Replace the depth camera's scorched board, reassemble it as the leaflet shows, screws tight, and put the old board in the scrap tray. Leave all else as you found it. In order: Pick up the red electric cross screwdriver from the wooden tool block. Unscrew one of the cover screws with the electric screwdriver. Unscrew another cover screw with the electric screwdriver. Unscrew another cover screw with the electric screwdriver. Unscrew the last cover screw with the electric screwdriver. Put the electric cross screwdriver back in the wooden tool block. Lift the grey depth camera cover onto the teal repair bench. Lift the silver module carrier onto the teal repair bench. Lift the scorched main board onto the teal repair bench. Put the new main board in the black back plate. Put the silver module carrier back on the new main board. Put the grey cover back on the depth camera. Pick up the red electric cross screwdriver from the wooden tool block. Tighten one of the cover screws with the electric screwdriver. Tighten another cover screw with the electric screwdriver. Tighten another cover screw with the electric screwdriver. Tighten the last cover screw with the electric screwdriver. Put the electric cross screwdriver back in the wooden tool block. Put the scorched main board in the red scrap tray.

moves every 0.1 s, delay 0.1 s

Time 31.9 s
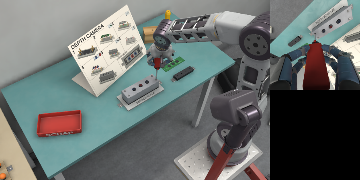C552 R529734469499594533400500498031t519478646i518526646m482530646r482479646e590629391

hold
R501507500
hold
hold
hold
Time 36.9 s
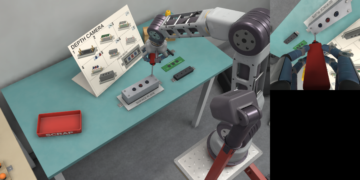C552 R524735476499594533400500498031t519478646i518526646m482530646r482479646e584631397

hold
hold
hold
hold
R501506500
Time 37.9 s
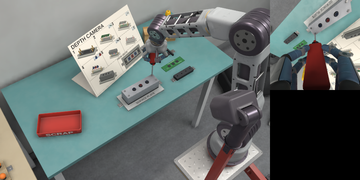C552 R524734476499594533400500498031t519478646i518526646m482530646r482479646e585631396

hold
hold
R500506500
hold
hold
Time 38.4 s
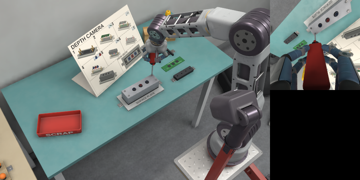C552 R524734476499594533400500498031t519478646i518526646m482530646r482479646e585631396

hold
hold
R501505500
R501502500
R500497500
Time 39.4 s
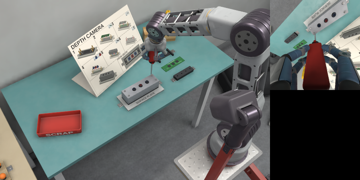C552 R522730475500594533400500498031t519478646i518526646m482530646r482479646e585630395

R465498475
R460499472
R459499470
R459499471
R462499473
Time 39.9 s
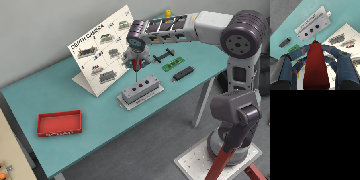C552 R501730461500594533400501498031t519478646i518526646m482530646r482479646e578632395

R470500479
R479499485
R489499492
hold
hold
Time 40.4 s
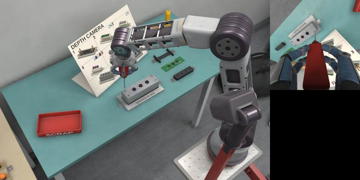C552 R489730452500594533400501498031t519478646i518526646m482530646r482479646e570634395

hold
R501502499
R501504499
R500506499
R500507499
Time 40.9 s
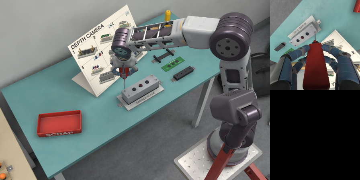C552 R489731452500594533400500498031t519478646i518526646m482530646r482479646e569634395

R500507500
R500507500
R500506500
R500505500
R500505500
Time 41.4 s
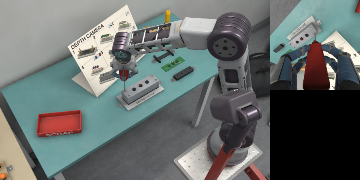C552 R489735452500594533400500498031t519478646i518526646m482530646r482479646e568635396

R500506500
hold
hold
hold
hold
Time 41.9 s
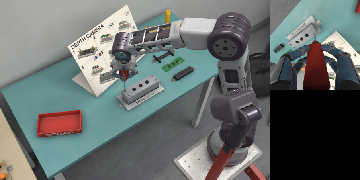C552 R489735452500594533400500498031t519478646i518526646m482530646r482479646e568635396

hold
hold
hold
hold
hold
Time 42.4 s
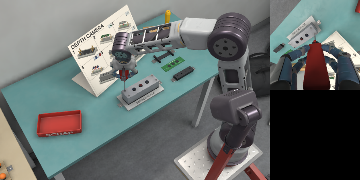C552 R489735452499594534400500498031t519478646i518526646m482530646r482479646e568635396

hold
hold
hold
hold
R501507500
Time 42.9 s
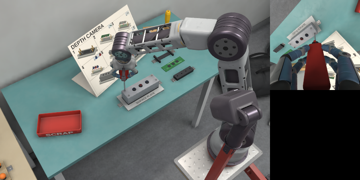C552 R489735452499594534400500498031t519478646i518526646m482530646r482479646e568635395

hold
R500507501
R500507501
hold
hold
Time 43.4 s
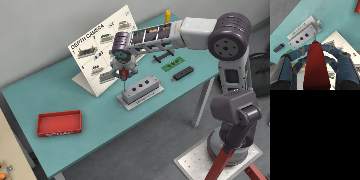C552 R489734452499594534400500498031t519478646i518526646m482530646r482479646e568634395

hold
R501507501
hold
hold
R500507500
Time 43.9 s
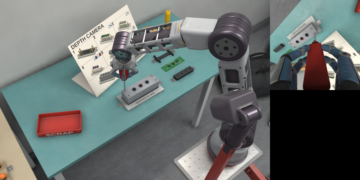C552 R489734452499594534400500498031t519478646i518526646m482530646r482479646e568634395

hold
hold
hold
hold
hold
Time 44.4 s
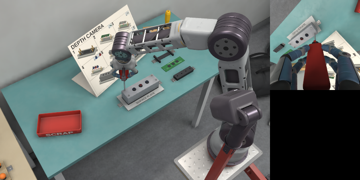C552 R489734452499594534400500498031t519478646i518526646m482530646r482479646e568634395

hold
hold
hold
hold
hold
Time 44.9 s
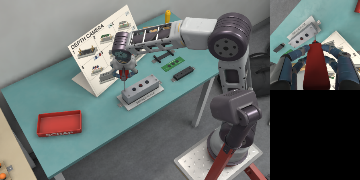C552 R489734452499594534400500498031t519478646i518526646m482530646r482479646e568634395

hold
hold
hold
R501502501
R501498501
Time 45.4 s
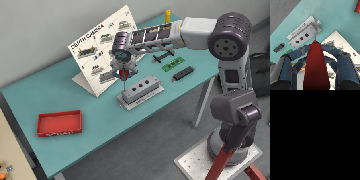C552 R489734452499594534400500498031t519478646i518526646m482530646r482479646e568634395

R500494500
R500490499
R504490494
R509493489
R511495485
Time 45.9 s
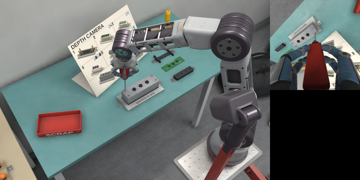C552 R491731450500594533400500498031t519478646i518526646m482530646r482479646e570634394

R511497485
R508499490
hold
hold
hold
R500501499
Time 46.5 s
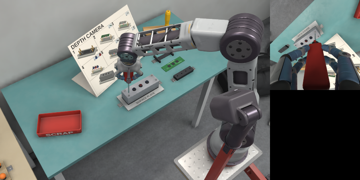C552 R494730445500594533400500498031t519478646i518526646m482530646r482479646e575632391

R500504499
R500506499
R500506500
R500506500
R500507500
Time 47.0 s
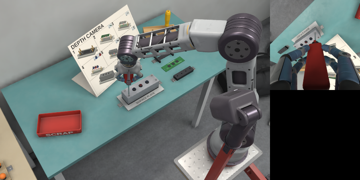C552 R494733445500594533400500498031t519478646i518526646m482530646r482479646e574632392

R500507500
R500506500
R500505500
R500506500
R500507500
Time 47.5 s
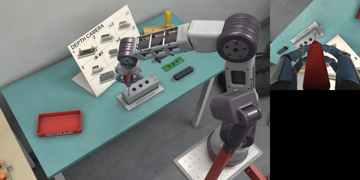C552 R494735445499594534400500498031t519478646i518526646m482530646r482479646e573633392

hold
hold
hold
hold
hold
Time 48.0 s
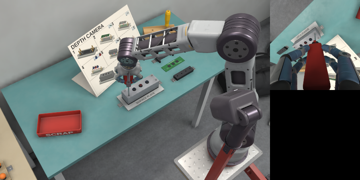C552 R494735445499594534400500498031t519478646i518526646m482530646r482479646e573633392

R501507500
hold
hold
hold
R500507501
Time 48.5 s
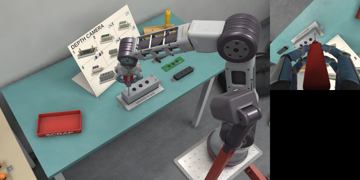C552 R494735445499594534400500498031t519478646i518526646m482530646r482479646e573632392

hold
hold
R501507500
hold
hold
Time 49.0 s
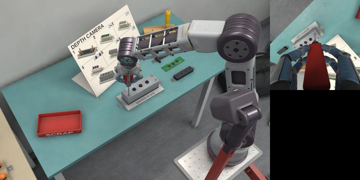C552 R494735445499594534400500498031t519478646i518526646m482530646r482479646e573632392

hold
hold
hold
hold
R500507501
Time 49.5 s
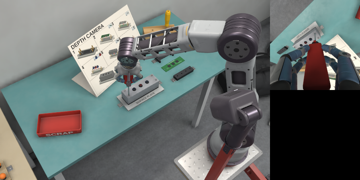C552 R494734445499594534400500498031t519478646i518526646m482530646r482479646e573632392

hold
hold
hold
hold
R501507500
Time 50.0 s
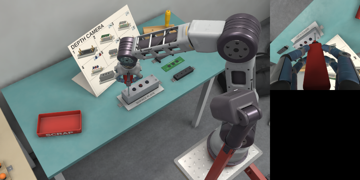C552 R494734445499594534400500498031t519478646i518526646m482530646r482479646e573632392

hold
hold
hold
hold
R501506501
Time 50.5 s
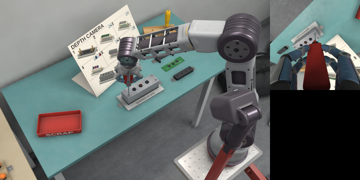C552 R494734445499594534400500498031t519478646i518526646m482530646r482479646e574632392

R501502501
R501498500
R500494500
R500489501
R502487508
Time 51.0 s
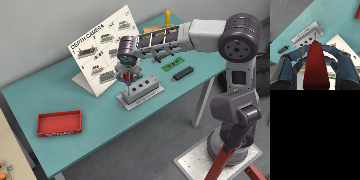C552 R494733445500594533400500498031t519478646i518526646m482530646r482479646e574632392

R505487518
R509490532
R513494543
R514497549
R514499551
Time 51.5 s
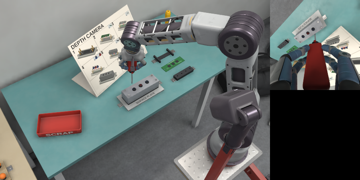C552 R499728461500595533400500498031t519478646i518526646m482530646r482479646e576632395

R514499551
R515499551
R515498551
R514499551
R514499551
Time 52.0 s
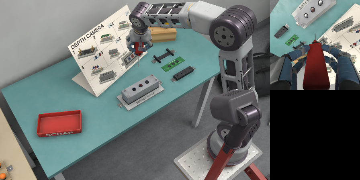C552 R507728489500595532400500498031t519478646i518526646m482530646r482479646e573635406

R514499551
R514499551
R515499551
R515499551
R514499551500500501500
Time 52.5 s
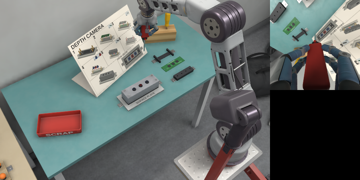C552 R516728517500595532400500498031t519478646i518526646m482530646r482479646e570641421

R514499551
R515499550
R514499550
R514499551
R514500549
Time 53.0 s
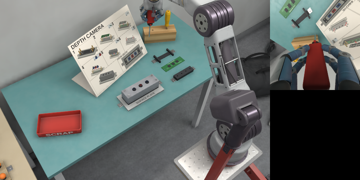C552 R524728545499595531400499498031t519478646i518526646m482530646r482479646e569652440

R513501546
R510502536
R507503525
R504501512
R502500504
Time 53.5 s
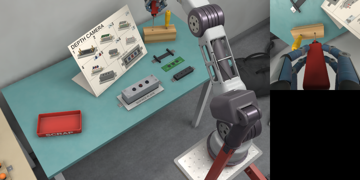C552 R530730565499595531400499498031t519478646i518526646m482530646r482479646e568668457

hold
hold
R499503500
R498507501
R499509501
R500509500
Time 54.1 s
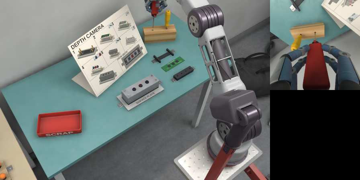C552 R530732565499595532400499498031t519478646i518526646m482530646r482479646e568669458

R500510500
R500512500
R500520500
R500527500
R500527500
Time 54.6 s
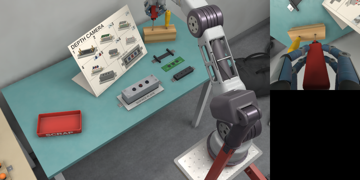C552 R530739565499595532400499498031t519478646i518526646m482530646r482479646e568670458

R500521499
R500515499
R500509500
R500504500
hold
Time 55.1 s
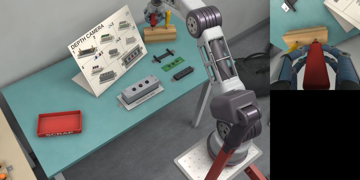C552 R530750565499595532400499498031t519478646i518526646m482530646r482479646e567672459

hold
R500499500t500523490i500466485m500466487r500533484
Rt500508498i500488497m500487498r500512497
Rt500499500i500500501m500500501r500500501
R500499499i500501500m500501500r500499500
Rt500500499
Rt500500499i500500499m500500499r500500499
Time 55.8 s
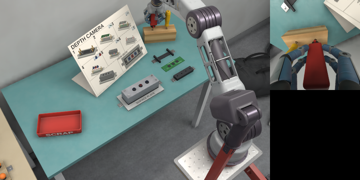C552 R529751565499595532400499498036t519476646i518528647m482532647r482476647e567672460

Rt500498499i500502499m500502499r500498499
Rt499492501i500506500m500506500r500492500
Rt499487501i500510500m500510500r500486500
Rt500488501i500510500m500510500r500487500
Ri500506500m500505500
Rt500497500
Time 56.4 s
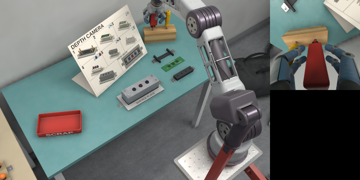C552 R529750565499595532400499498057t518464647i518537646m482541646r482465646e567671459

Rm500499500
Rm500498500
Rm500497500
Rm500497500
hold
R500498500t500498500i500502500m500500501r500498500
R500489496t500494500i500505500m500504500r500494500
R500477492t500494500i500506500m500505500
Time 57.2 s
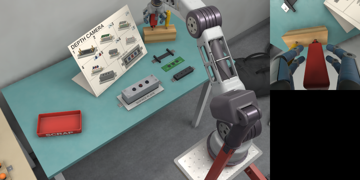C552 R530750565499595532400499498062t518461647i518539646m482540646r482461646e567671459

R501464487
R501457483
R499458476499503500500
R496469468497506500500
R492488459496510500500
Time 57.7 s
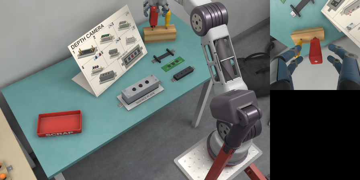C552 R529732557499595532400499500074t518455647i518545646m482544646r482456646e569661451

R489506453495513500500
R488515450495514500500
R488517450495514500500
R488518451494514501500
R488519451494515502500
